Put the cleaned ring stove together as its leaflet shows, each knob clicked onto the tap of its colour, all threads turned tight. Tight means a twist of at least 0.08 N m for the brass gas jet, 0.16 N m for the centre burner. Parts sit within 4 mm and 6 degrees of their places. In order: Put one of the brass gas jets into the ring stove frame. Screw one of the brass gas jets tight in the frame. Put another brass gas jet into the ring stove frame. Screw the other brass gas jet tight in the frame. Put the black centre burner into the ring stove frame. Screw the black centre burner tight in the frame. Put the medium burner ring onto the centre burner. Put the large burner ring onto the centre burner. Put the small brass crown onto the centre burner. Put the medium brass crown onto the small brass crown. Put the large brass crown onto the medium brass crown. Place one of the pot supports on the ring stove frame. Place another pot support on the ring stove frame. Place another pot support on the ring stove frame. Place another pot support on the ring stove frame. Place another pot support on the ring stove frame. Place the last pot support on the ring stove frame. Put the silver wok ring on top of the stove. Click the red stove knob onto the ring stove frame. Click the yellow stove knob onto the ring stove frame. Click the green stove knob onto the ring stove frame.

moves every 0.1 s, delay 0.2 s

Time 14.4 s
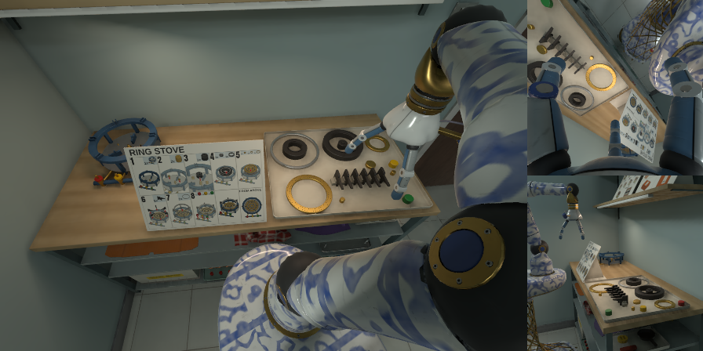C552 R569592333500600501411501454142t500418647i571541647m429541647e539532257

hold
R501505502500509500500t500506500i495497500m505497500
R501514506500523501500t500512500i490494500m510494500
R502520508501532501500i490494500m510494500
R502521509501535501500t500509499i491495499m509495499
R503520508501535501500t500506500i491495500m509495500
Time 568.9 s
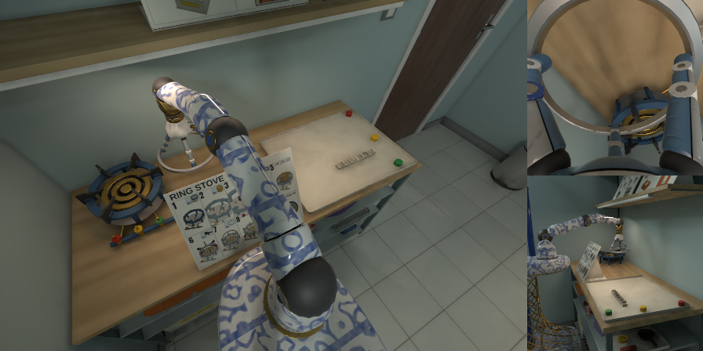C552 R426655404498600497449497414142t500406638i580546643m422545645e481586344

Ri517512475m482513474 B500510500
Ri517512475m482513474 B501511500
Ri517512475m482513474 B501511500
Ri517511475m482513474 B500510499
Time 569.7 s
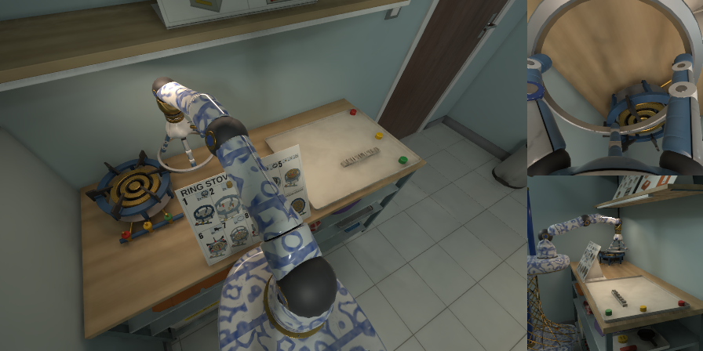C552 R426654404498600497449497414142t500406638i580546643m422545645e481586344

Ri517511475m482513474 B500505500
Ri517511475m482513474 B500503500
Ri517511475m482513474
Ri517512475m482513474 B500501500
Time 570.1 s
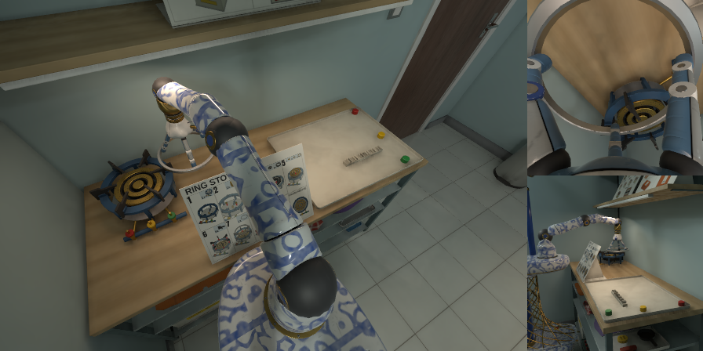C552 R427655404498600497449497414142t500406638i580546643m422545645e481586344

Ri517512475m482513474 B500502500
Ri517511475m482513474 B501504500
Ri517511475m482513474 B501506500
Ri517511475m482513474 B500507500
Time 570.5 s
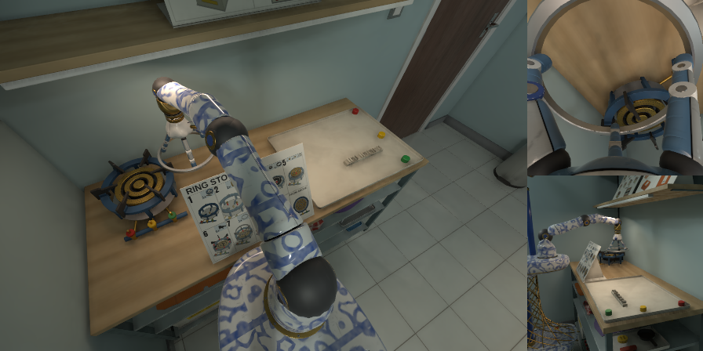C552 R427655404498600497449497414142t500407638i580546643m422545645e481586344

Ri517512475m482513474 B500508500
Ri517512475m482513474 B500509500
Ri517511475m482513474 B500510500
Ri517511475m482513474 B500510500
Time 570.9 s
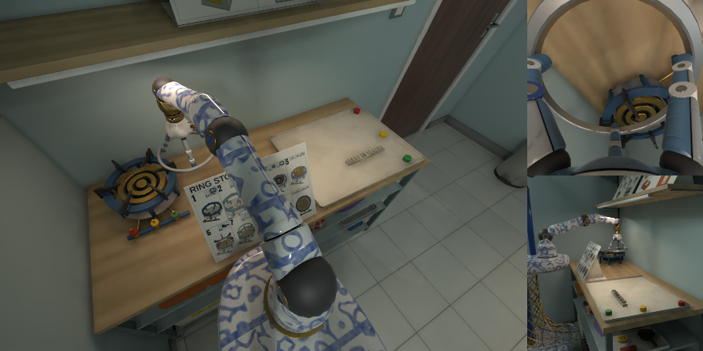C552 R426654404498600497449497414142t500407638i580546643m422545645e481586344

Rt500478485i517511475m482513474 B501510500
Ri517512475m482513474 B501511500
Ri517512475m482513474 B500511500
Rt500479484i517512475m482513474 B500510500
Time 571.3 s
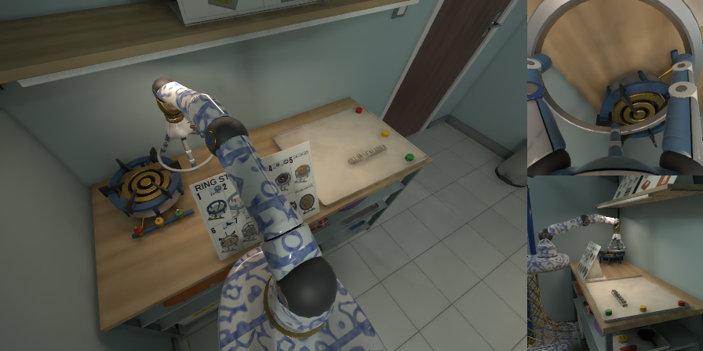C552 R426655404498600497449497414142t500406638i580546643m422545645e481586344

Ri517512475m482513474 B500508500
Ri517512475m482513474 B500507500
Ri517512475m482513474 B500506500
Ri517512475m482513474 B500505500
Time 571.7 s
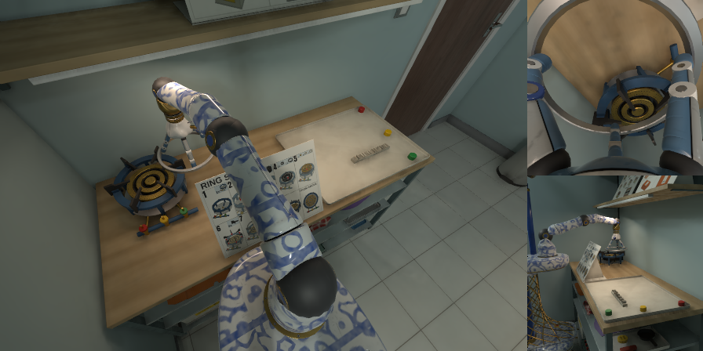C552 R427655404498600497449497414142t500406637i580546643m422545645e481586344

Ri517512475m482513474 B500503500
Rt500479485i517512475m482513474
Ri517512475m482513474 B500501500
Ri517512475m482513474 B500503500
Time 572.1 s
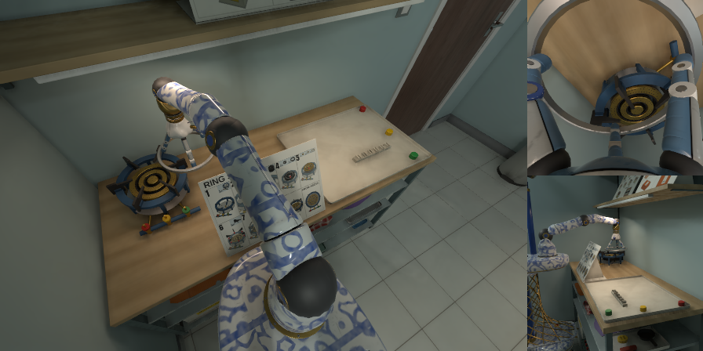C552 R427655404498600497449497414142t500406637i580546643m422545645e481586344

Ri517512475m482513474 B501504500
Ri517512475m482513474 B501506500
Ri517512475m482513474 B500507500
Ri517512475m482513474 B500508499
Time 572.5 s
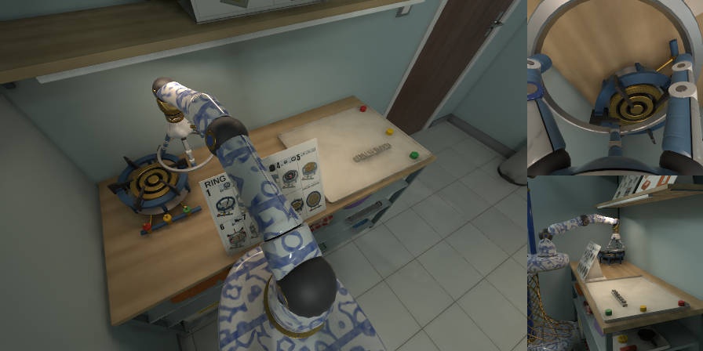C552 R427655404498600497449497414142t500406637i580546643m422545645e481586344

Ri517512475m482513474 B500509500
Ri517512475m482513474 B500510500
Ri517512475m482513474 B500511500
Ri517512475m482513474 B501511500
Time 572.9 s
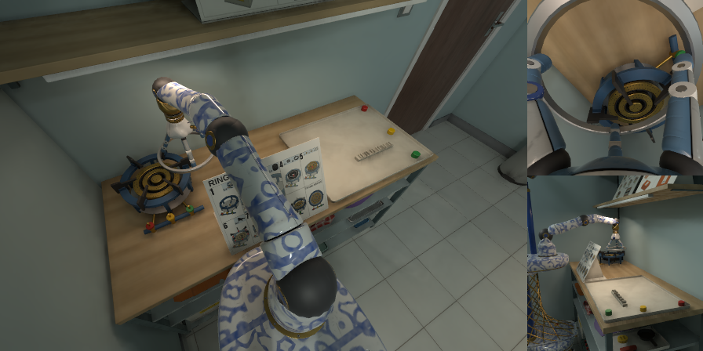C552 R426655404498600497449497414142t500406637i580546643m422545645e481586344

Ri517512475m482513474 B501511500
Ri517512475m482513474 B500510500
Ri517512475m482513474 B500509500
Ri517512475m482513474 B500508500
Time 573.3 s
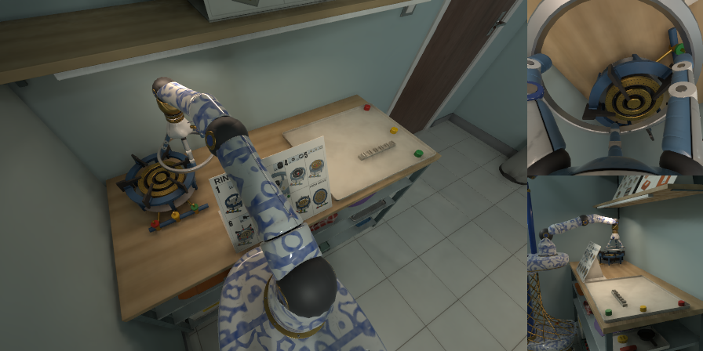C552 R427655404498600497449497414142t500406637i580546643m422545645e481586344

Ri517512475m482513474 B500507500
Ri517512475m482513474 B500506500
Ri517512475m482513474 B500505500
Ri517512475m482513474
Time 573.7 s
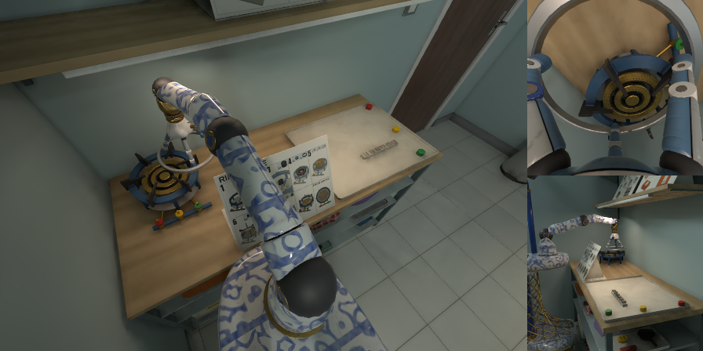C552 R427655404498600497449497414142t500406637i580546643m422545645e481586344

Ri517512475m482513474
Rt500479486i517512475m482513474 B501502500
Ri517512475m482513474 B501504500
Ri517512475m482513474 B500506500
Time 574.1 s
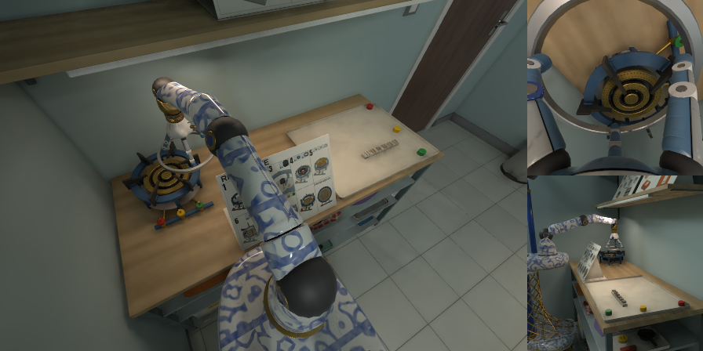C552 R426655404498600497449497414142t500406637i580546643m422545645e481586344

Ri517512475m482513474 B500508500
Ri517512475m482513474 B500510500
Rt500480485i517512475m482514474 B500512500
Ri517512475m482514474 B500513500
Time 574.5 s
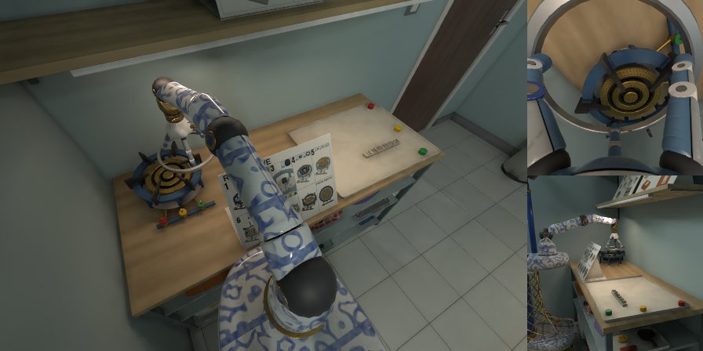C552 R426654404498600497449497414142t500406638i580546643m422545645e481586344

Ri517512475m482514474 B501515500
Ri517511475m482513474 B501516500
Ri517511475m482513474 B501517499
Ri517511475m482513474 B500517500
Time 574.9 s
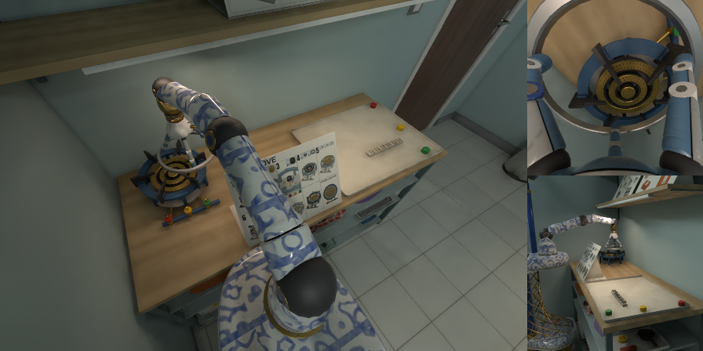C552 R426655404498600497449497414142t500407638i580546643m422545644e480586344

Ri517511475m482513474 B500518500
Ri517511475m482513474 B500518500
Rt500479485i517511475m482513474 B501517500
Ri517511475m482513474 B501516500
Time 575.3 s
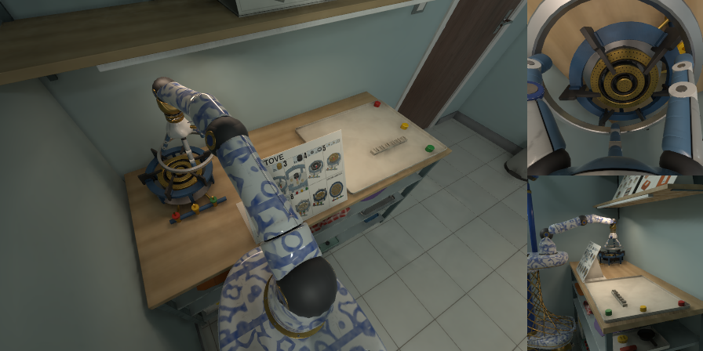C552 R426654404498600497449497414142t500407638i580546643m422545644e480586344

Ri517511475m482513474 B501515500
Ri517511475m482513474 B500513500
Ri517511475m482513474 B500512500
Ri517511475m482513474 B500510499
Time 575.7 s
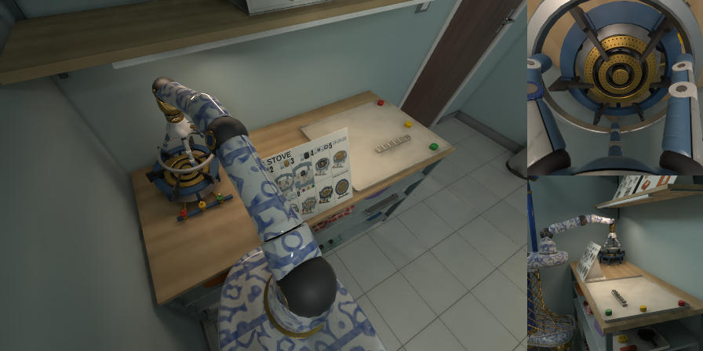C552 R427655404498600497449497414142t500407638i580546643m422545645e481586344

Ri517511475m482513474 B501508500
Ri517511475m482513474 B500506500
Ri517511475m482513474
Ri517511475m482513474
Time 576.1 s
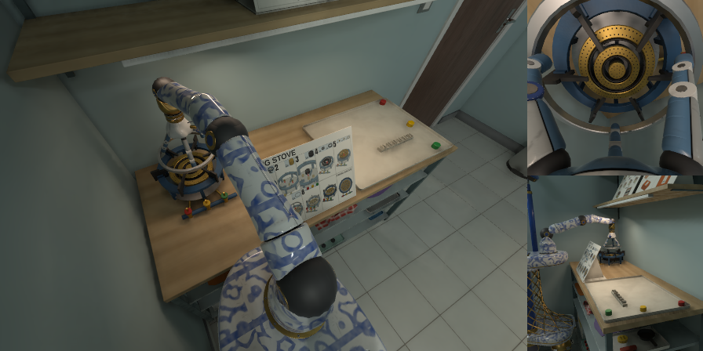C552 R426655404498600497449497414142t500407638i580546643m422545645e481586344

Ri517511475m482513474
Ri517511475m482513474
Ri517511475m482513474
Ri517511475m482513474
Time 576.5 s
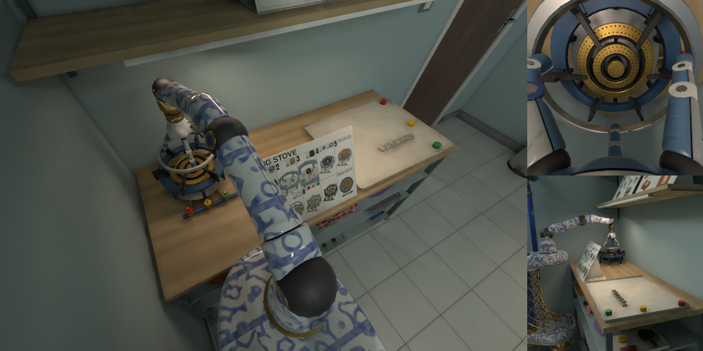C552 R427655404498600497449497414142t500407638i580546643m422545645e481586344

Ri517511475m482512474
Ri517511475m482512474
Ri517511475m482512474
Ri517511475m482513474
Ri517511475m482513474
R500499499i517511475m482513474
Ri517511475m482513474
R499500498i517511475m482513474
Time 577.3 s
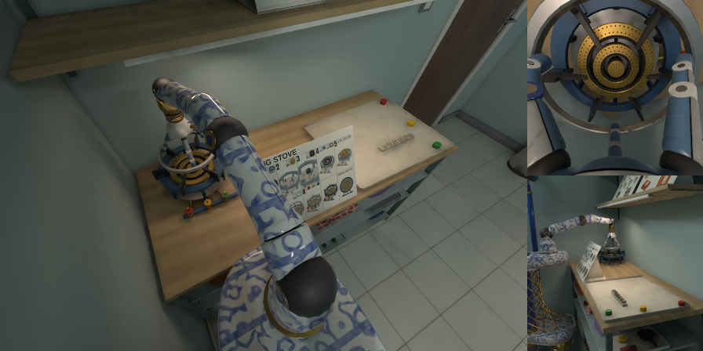C552 R426655404498600497449497414142t500407637i580546643m422545645e481586344

R498501497i517511475m482512474
R497505496i517511475m482512474
R498508497i517511475m482513474
R500508498i517511475m482513474
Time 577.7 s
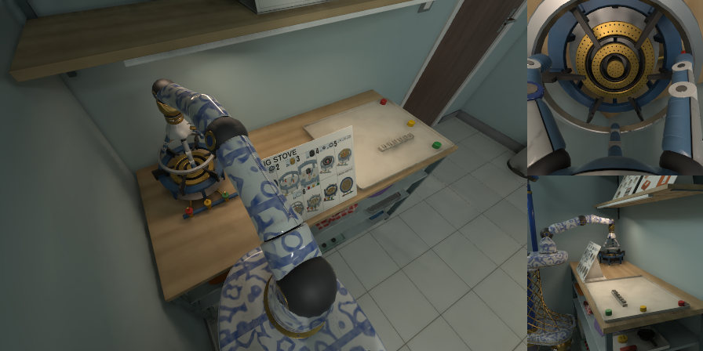C552 R426656403498600497449497414142t500407637i580546643m422545645e481586344

R500506499i517511475m482513474
R501503500i517511475m482512474
Ri517511475m482512474
Ri517511475m482512474
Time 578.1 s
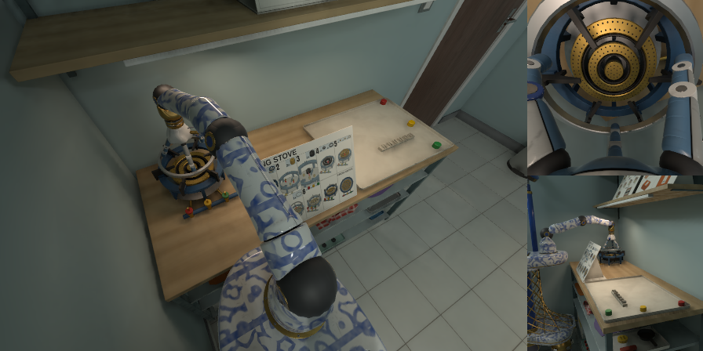C552 R425661402498600497449497414142t500407637i580546643m422545645e481587345

Rt500479486i517511475m482513474
R500497499i517511475m482513474
Ri517511475m482513474
Ri517512475m482513474
Ri517512475m482513474
Ri517512475m482513474
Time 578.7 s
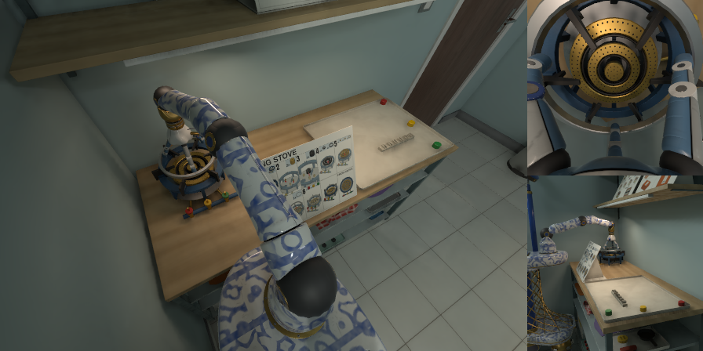C552 R425661402498600497449497414142t500406638i580546643m422545645e481587345

Ri517512475m482513474
Ri517512475m482513474
Ri517512475m482513474
Ri517512475m482513474
Ri517512475m482513474
Ri517512475m482513474
Rt500480485i517512475m482513474
R502498500i517512475m482513474
R502499500501500500500i517512475m482513474
R502500499i517511475m482512474
R501500499i517511475m482512474
R500501499i517511475m482512474
R500502500i517511475m482512474
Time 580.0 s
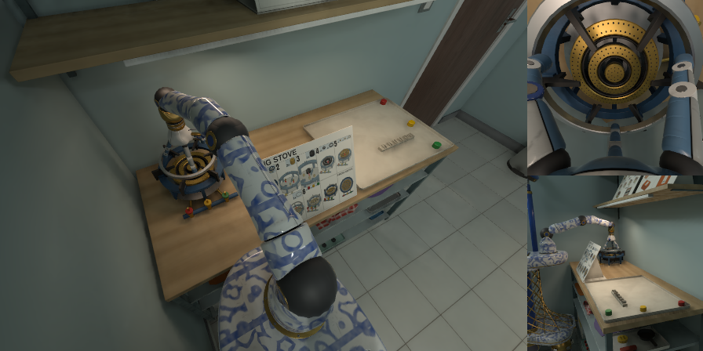C552 R426662402498600498449498414142t500407637i580546643m422545644e482586345

R500502499i517511475m482512474
R501502499i517511475m482512474
R501502499i517511475m482512474
R500502500i518511475m482512474
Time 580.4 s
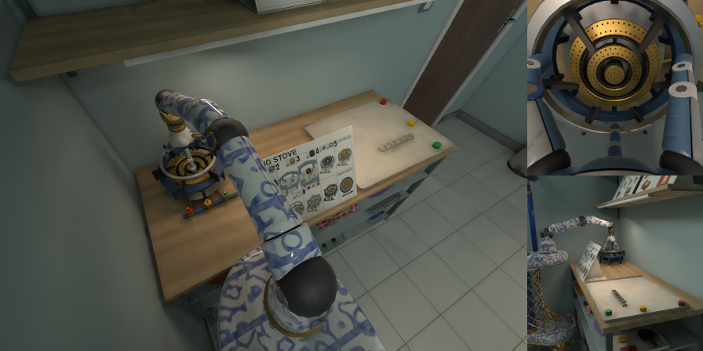C552 R426664402498600498449498414142t500407637i580546643m422545644e482587345

R500502500i518511475m482512474
R500502500i518511475m482512474
Rt500479485i518511475m482512474
Ri518511475m481512474
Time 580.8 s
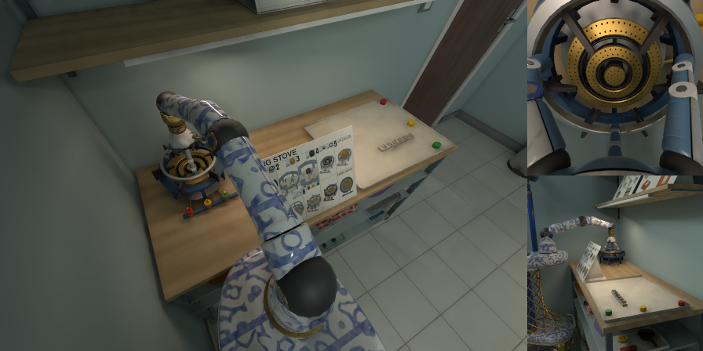C552 R426665403498600498449497414142t500407637i580546643m422545644e481588345

Ri518511475m481512474
Ri518511475m481512474
Ri518511475m481512474
Rt500495500i498499498m500500497
Rt500503505i496497500m502499499
R501500500500501499500t500506506i495497501m503498500
R501499500t500504502i488493506m511494505
R500498500t500512504i474485509m526485509
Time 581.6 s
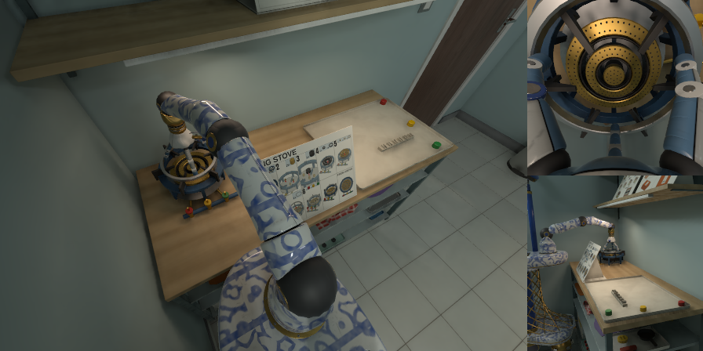C552 R426665403498600498449497414142t500406640i577545643m424544643e481588345

R500498500501501500500t500522506i460477508m540477508
R500496500t500502502i507504497m493504497
R500492500500501500500m480511493
R500488500
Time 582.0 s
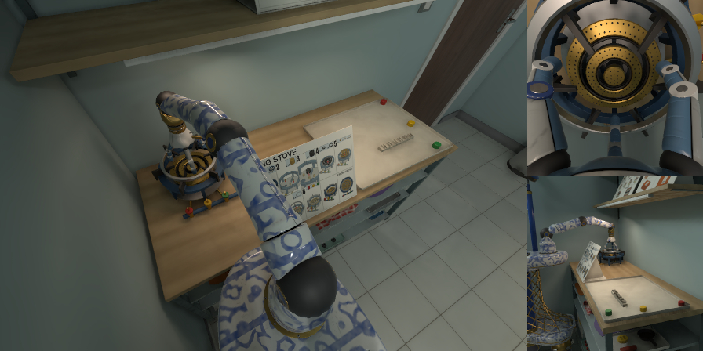C552 R426665403499600498448498415109t500424646i548528652m452528652e481587345

R500486500
R500487500
Rt500499500
R500498500
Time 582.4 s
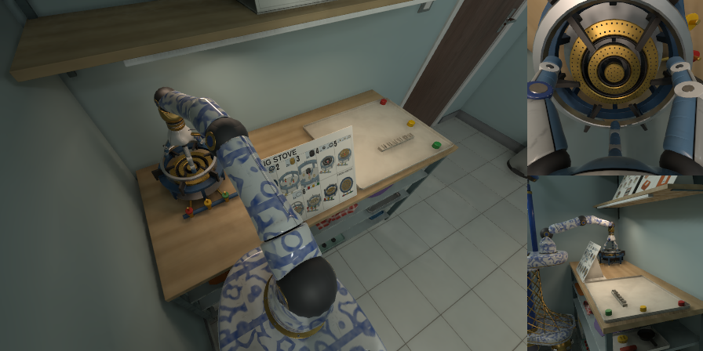C552 R426660403499600498447497415142t500414645i574543645m426542645e481586344

hold
Rt500501500
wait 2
R505494501t500508502i494497502m505497502
R509488503t500513502i489494502m510494502
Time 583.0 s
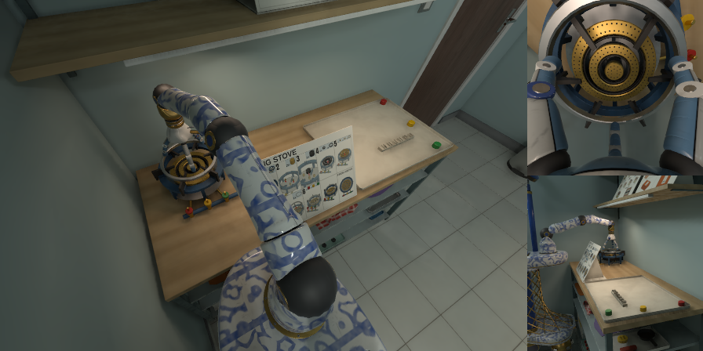C552 R426659403499600498447497415142t500414644i574543645m426543645e481586344

R511485504m510494502
R510486503i491495500m509495500
R508489503t500507500i491494500m510495500
R506491502t500507500i490494500m510494500
